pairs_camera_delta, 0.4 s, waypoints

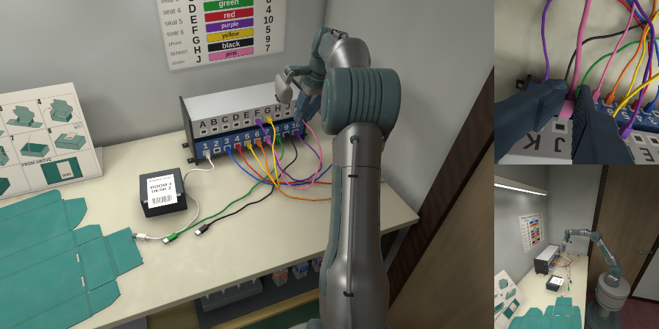R 163 -145 1003, -18 65 74, -92 15 -36, 13. Base. Camera 724, -2 -75 -67

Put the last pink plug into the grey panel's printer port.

position x=-18 y=+3 z=+38 rotation rx=+0.7 ry=+0.5 rz=+1.6 grip=-6 | base forward=+0 left=+0 turn_left=+0.0
